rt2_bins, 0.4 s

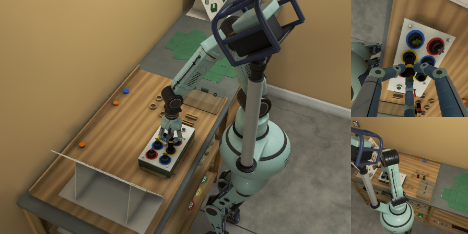R 269 244 1017, 1 1 -100, 98 -20 1, 21, tips 0 -18 146, 16 9 146, -16 9 146. Base. Camera -213 1238 2313, 29 -63 -72, -90 -44 2

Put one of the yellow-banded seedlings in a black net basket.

0 128 129 114 123 130 128 244 128 128 128 128 128 128 128 128 128 128 128 128
